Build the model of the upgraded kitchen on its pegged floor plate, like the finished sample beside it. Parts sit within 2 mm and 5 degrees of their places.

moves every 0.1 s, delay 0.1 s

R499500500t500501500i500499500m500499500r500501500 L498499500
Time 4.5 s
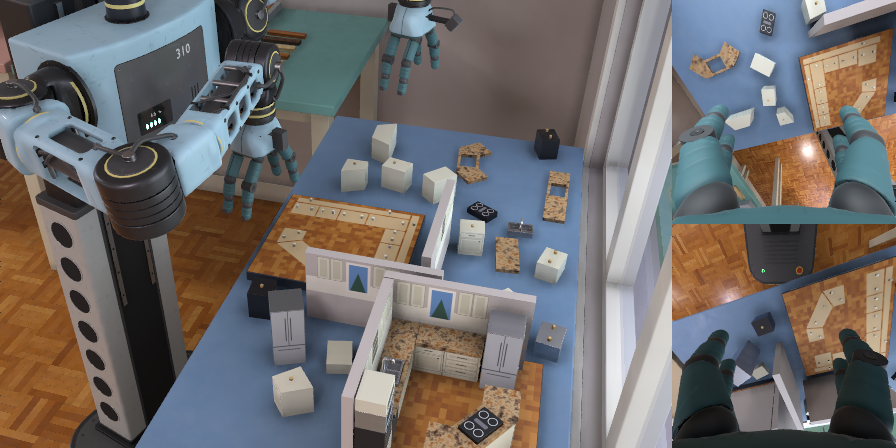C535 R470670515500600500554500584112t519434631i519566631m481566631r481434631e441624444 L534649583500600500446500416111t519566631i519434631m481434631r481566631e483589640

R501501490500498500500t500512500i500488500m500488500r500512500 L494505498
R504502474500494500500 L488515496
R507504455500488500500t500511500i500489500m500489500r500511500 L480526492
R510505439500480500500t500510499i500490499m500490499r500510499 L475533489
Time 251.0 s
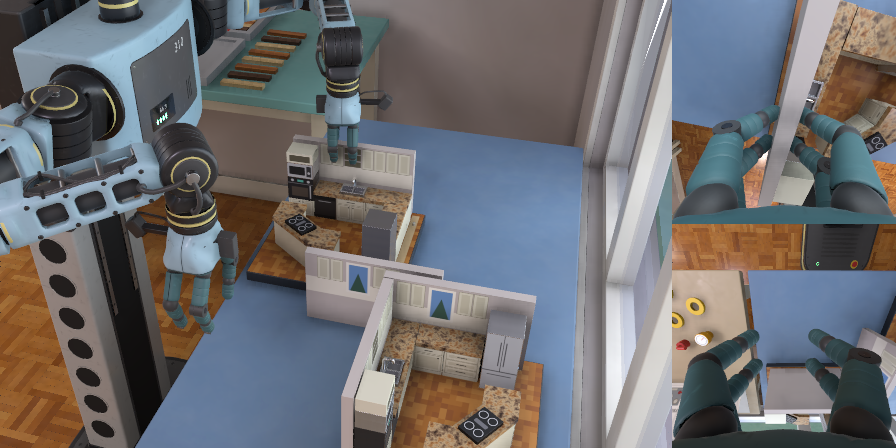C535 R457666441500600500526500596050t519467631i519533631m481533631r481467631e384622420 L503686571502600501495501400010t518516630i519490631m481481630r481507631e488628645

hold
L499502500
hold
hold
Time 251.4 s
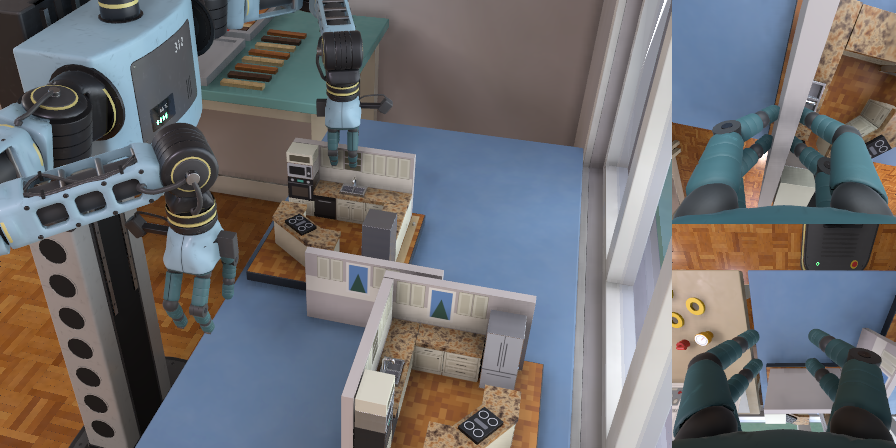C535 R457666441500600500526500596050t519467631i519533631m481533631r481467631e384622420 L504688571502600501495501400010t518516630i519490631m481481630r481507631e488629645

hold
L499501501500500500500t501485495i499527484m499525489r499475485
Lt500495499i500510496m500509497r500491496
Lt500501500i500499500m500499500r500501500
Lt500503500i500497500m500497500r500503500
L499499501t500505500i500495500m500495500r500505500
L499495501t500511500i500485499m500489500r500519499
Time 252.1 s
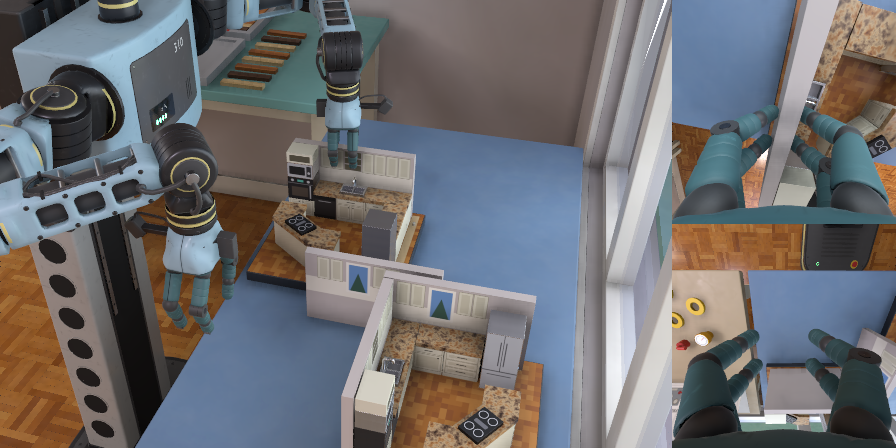C535 R457666441500600500526500596050t519467631i519533631m481533631r481467631e384622420 L504688571502600501494501400015t518519631i519487631m481479630r481510631e488629645

L499481501t500509500i500485499
L499467500t500504500i500490500m500496501r500512500
L500455496m500502500
L500450489e510482487
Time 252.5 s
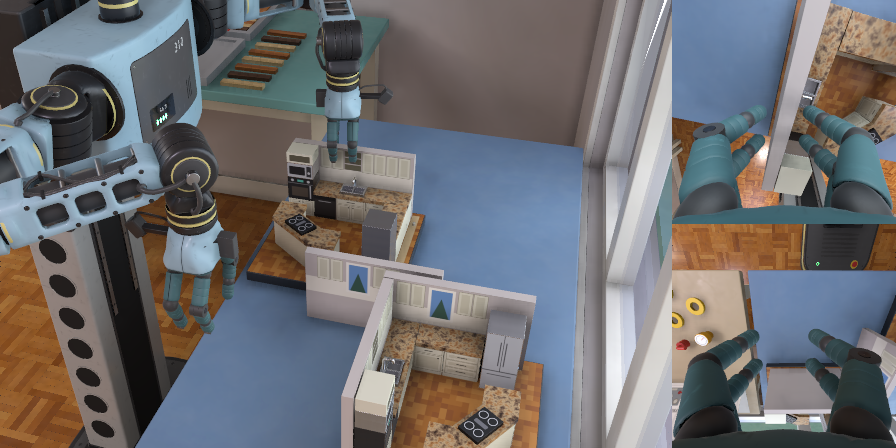C535 R457666441500600500526500596050t519467631i519533631m481533631r481467631e384622420 L504681571502600501495501400037t518527631i519474631m481470631r481526631e488628645

L502458472m500503500e522483472
L503470453i500501500e532486454
L504484436e537490438
L505494425499499501500e534492430
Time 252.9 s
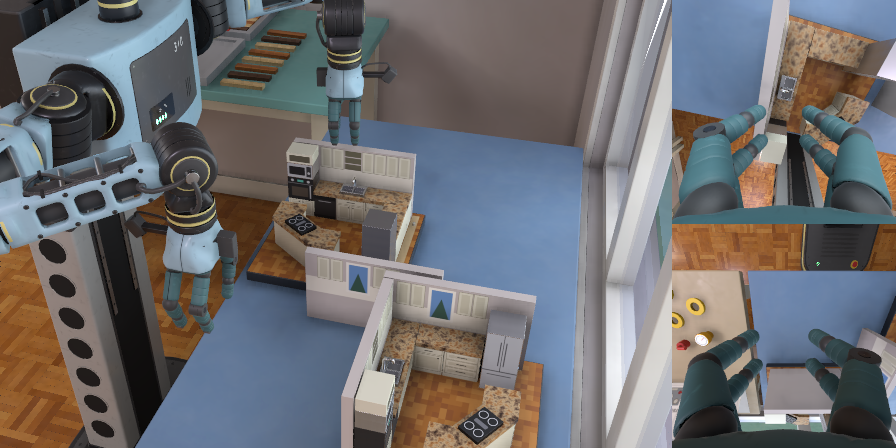C535 R457666441500600500527500596050t519467631i519533631m481533631r481467631e384622420 L504669563502600501495501400036t518526631i519473631m481473631r481526631e494622637

L505499420e528495424
L505501419
L504502419
L504503418498499500500
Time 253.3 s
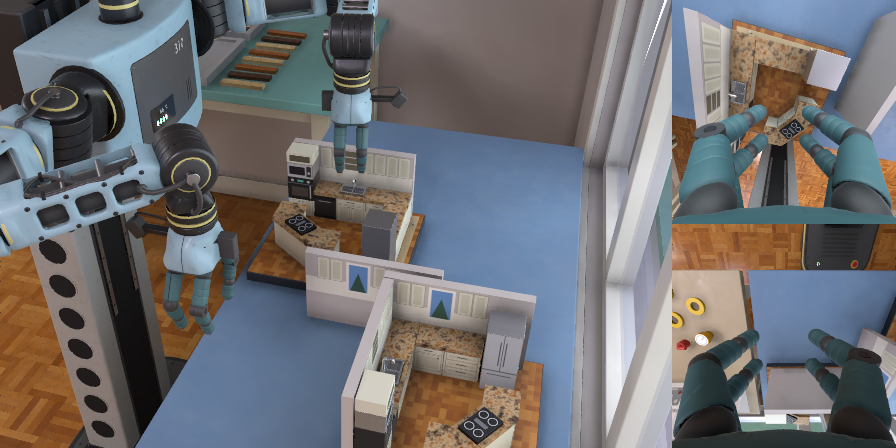C535 R457666441500600500526500596050t519467631i519533631m481533631r481467631e384622420 L507668533500600502495502400036t518526631i519474631m481474631r481526631e504620612

L505503418
L505505420
L505511428
L503520440
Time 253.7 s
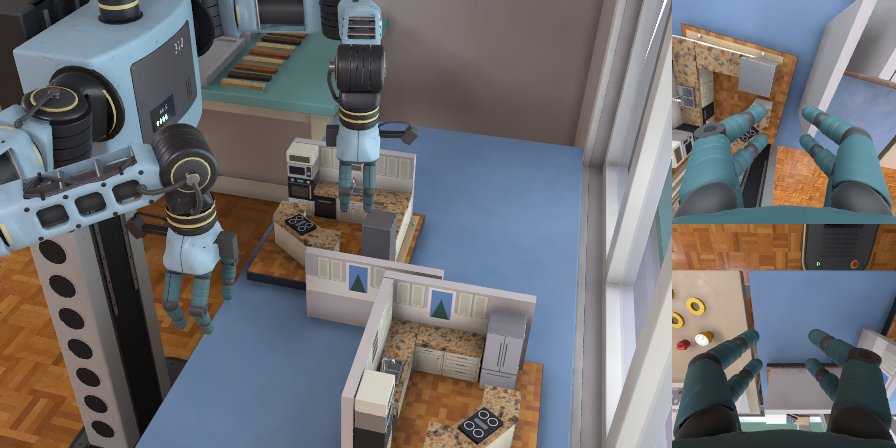C535 R457666441500600500527500596050t519467631i519533631m481533631r481467631e384622420 L508669506499600501496501400036t518526631i519474631m481474631r481526631e504620585

L502526460
L502528478498500499500
L501520492
hold
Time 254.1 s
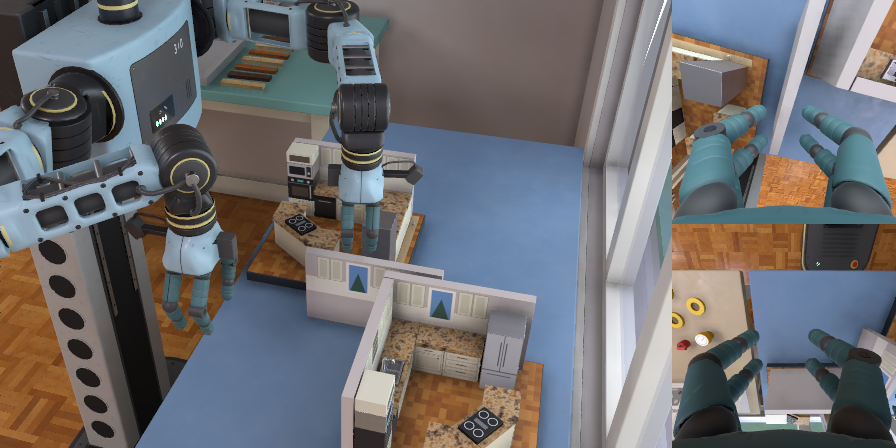C535 R457666441500600500527500596050t519467631i519533631m481533631r481467631e384622420 L509677492499600501496501400036t518526631i519474631m481474631r481526631e498623568

hold
L500501501
hold
hold
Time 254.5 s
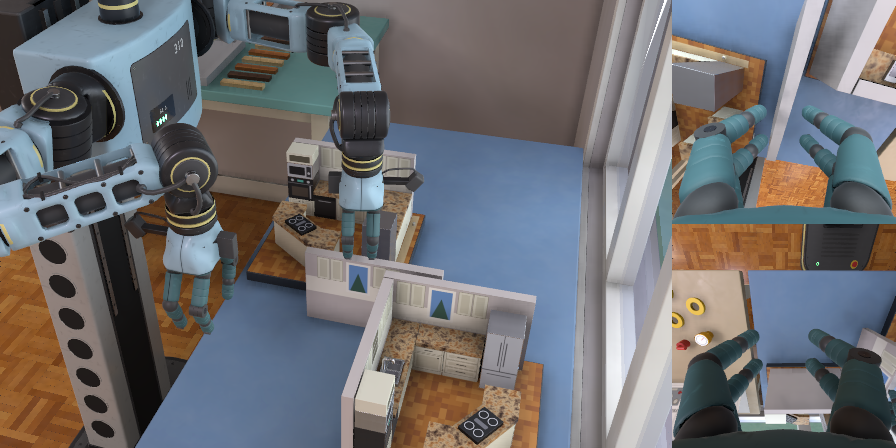C535 R457666441500600500526500596050t519467631i519533631m481533631r481467631e384622420 L509679492499600500496500400036t518526631i519474631m481474631r481526631e498624568

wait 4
L499499502
hold
hold
hold
L499510502
L499520502
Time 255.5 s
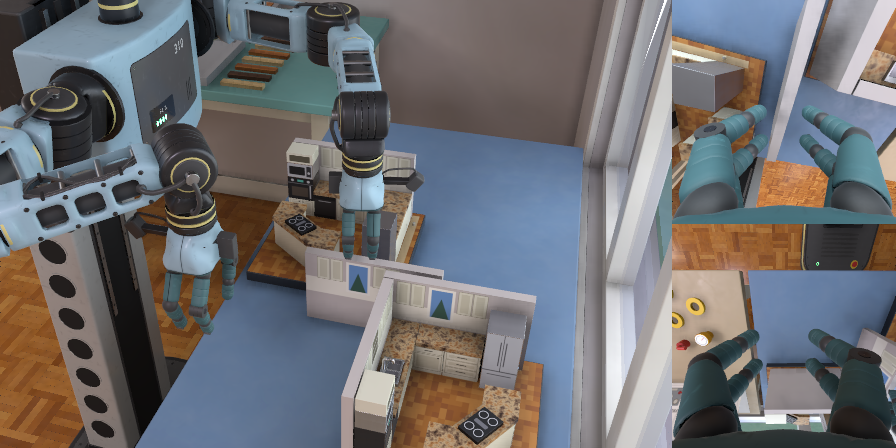C535 R457666441500600500526500596050t519467631i519533631m481533631r481467631e384622420 L510679492500600500496500400036t518526631i519474631m481474631r481526631e498624568

L499529502
L500532501
L499529501
L499524501
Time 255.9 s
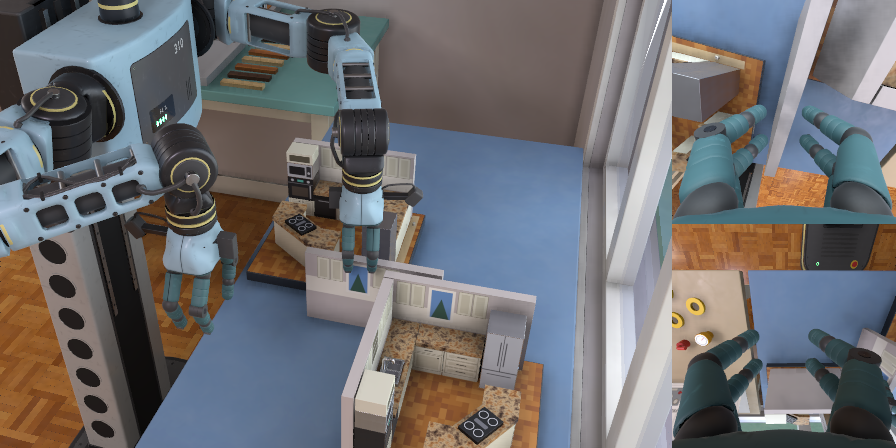C535 R457666441500600500527500596050t519467631i519533631m481533631r481467631e384622420 L510687492499600500496500400036t518526631i519474631m481474631r481526631e498628568

L499515502
hold
hold
hold
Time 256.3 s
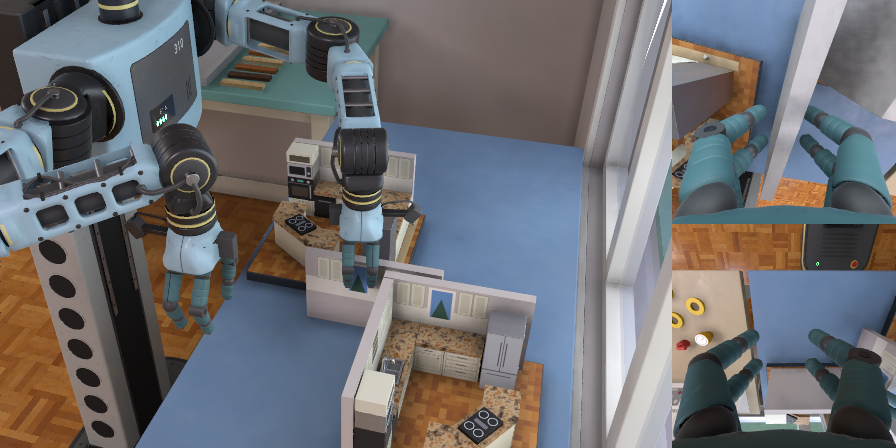C535 R457666441500600500526500596050t519467631i519533631m481533631r481467631e384622420 L510693492499600500496500400036t518526631i519474631m481474631r481526631e498631568

hold
Lt500495500i500505500m500505500r500495500
hold
Li500505500r500495500
Lt500495500i500505500m500505500r500495500
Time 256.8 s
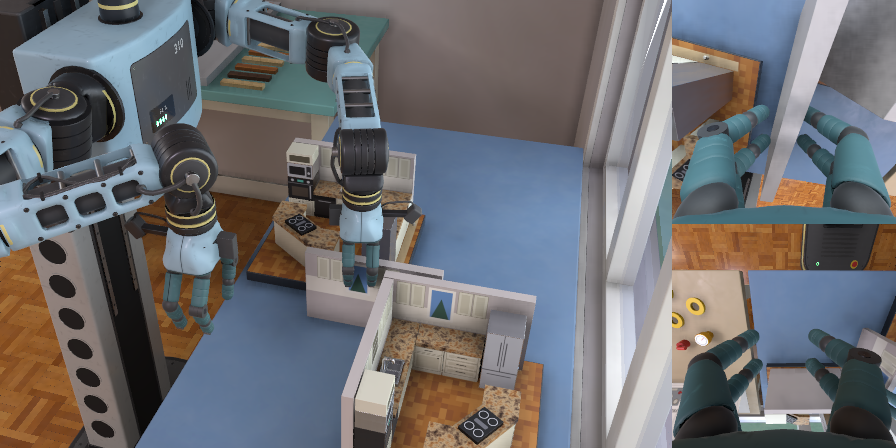C535 R457666441500600500526500596050t519467631i519533631m481533631r481467631e384622420 L510693492500600500496500400028t518522631i519478631m481477631r481523631e498631568

Li500505500m500504500r500495500
Lt500495500i500505500m500504500r500495500
Lt500501500i500505500m500499500r500495500
Li500505500r500495500
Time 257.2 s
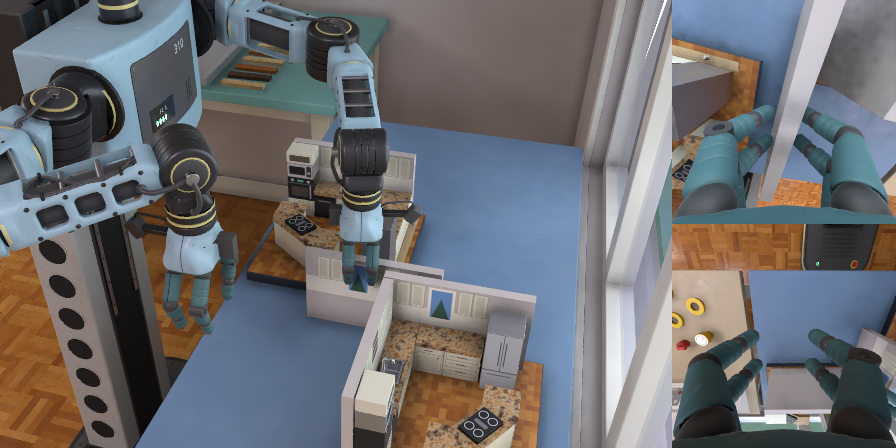C535 R457666441500600500526500596050t519467631i519533631m481533631r481467631e384622420 L510693492500600500496500400020t518519631i519483631m481480631r481517631e498631568

Li500505500r500495500
Li500505500r500495500
Li500505500r500495500
Li500505500r500495500
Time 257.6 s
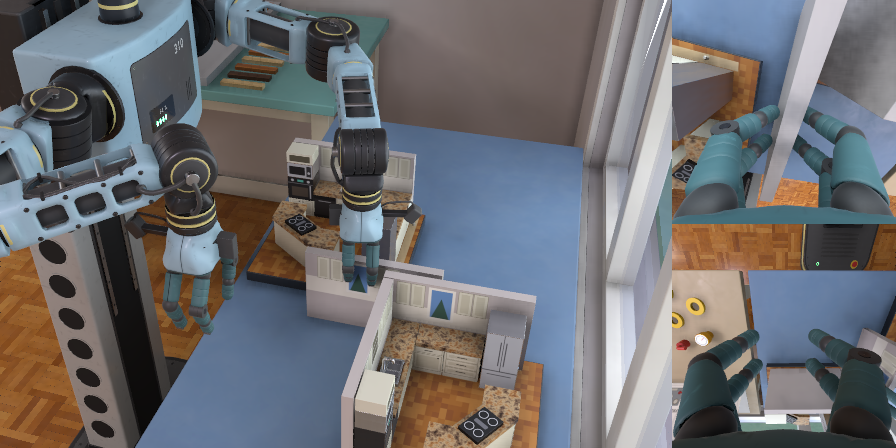C535 R457666441500600500526500596050t519467631i519533631m481533631r481467631e384622420 L510693492500600500496500400016t518521631i519488631m481479631r481512631e498631568

Li500501500m500501500r500499500
Lt500491497i500513494m500514496r500487494
Lt500482493i500525486m500526489r500476486
Lt500477489i500532478m500533482r500468478
Lt500479490
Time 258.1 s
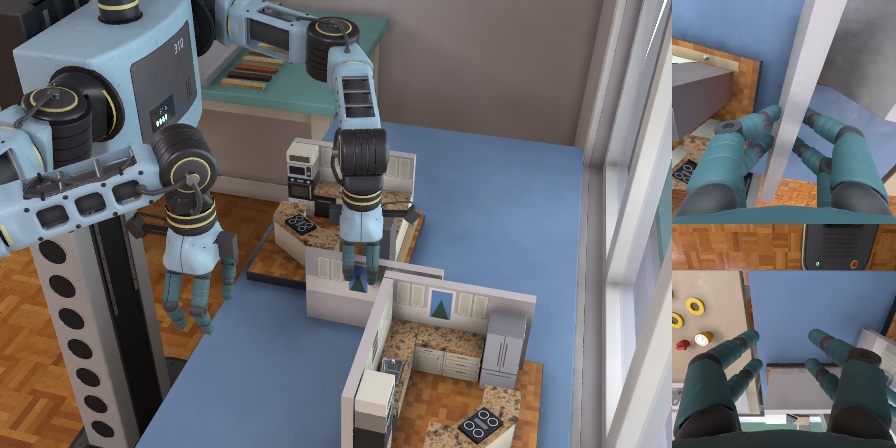C535 R457666441500600500526500596050t519467631i519533631m481533631r481467631e384622420 L510694492500600500496500400011t518518630i519491631m481482630r481509631e498631568

Lt500480491m500531483
Lr500469480
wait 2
L500484502
L501469504500501500500
L504450509500504500500
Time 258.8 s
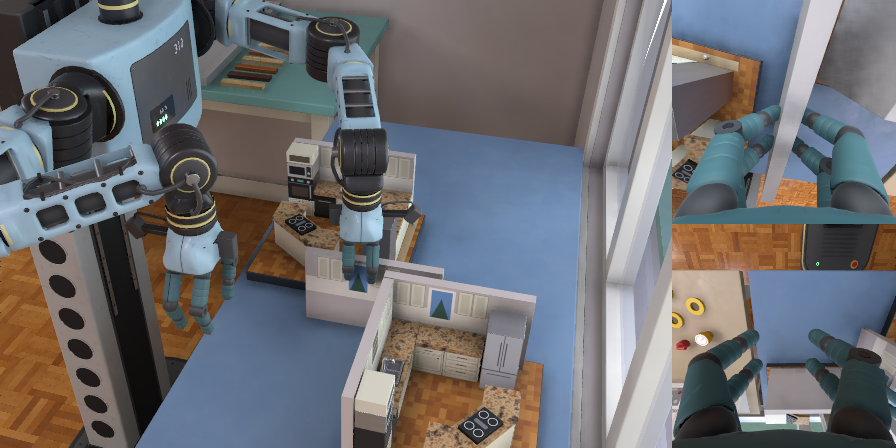C535 R457666441500600500526500596050t519467631i519533631m481533631r481467631e384622420 L510694492499600500496500400010t518517630i519491631m481483630r481509630e498631568

L507437515500507500500
L509429520500511500500
L511426523500514500500
L512428524500517500500
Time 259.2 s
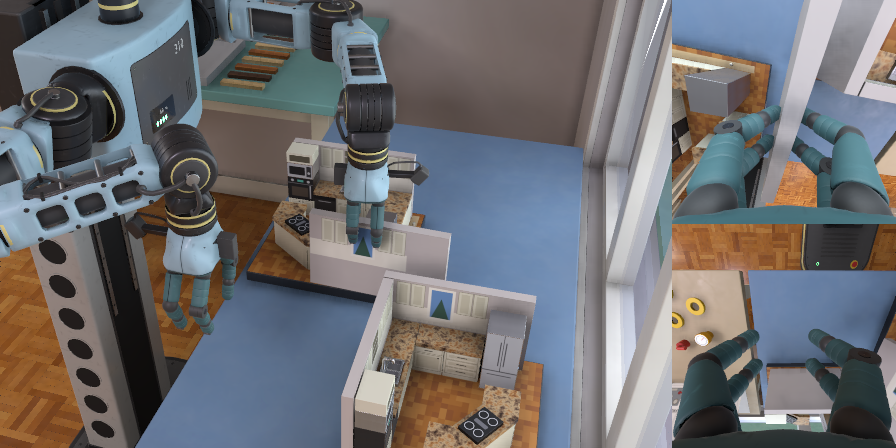C535 R457666441500600500526500596050t519467631i519533631m481533631r481467631e384622420 L512674496499600500489500401010t518517630i519491631m481483630r481509630e500622572

L512434524500519500500
L512448525500522500500
L514462527500527500500
L517476533500535500500
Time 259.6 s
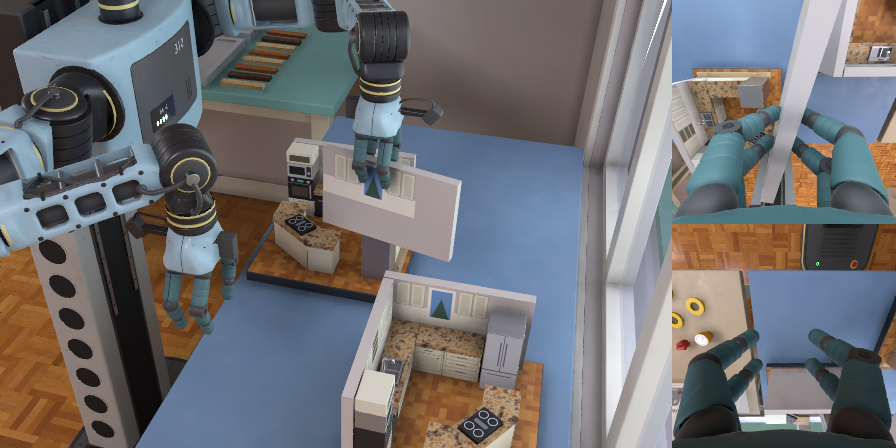C535 R457666441500600500526500596050t519467631i519533631m481533631r481467631e384622420 L516652503499600500469499405010t518517630i519491631m481483630r481509630e501612577

L521483539500542500500e505489530
L523488544500549499500e505490535
L525488547500552499500e504492535
L526488548500554500500e501491536
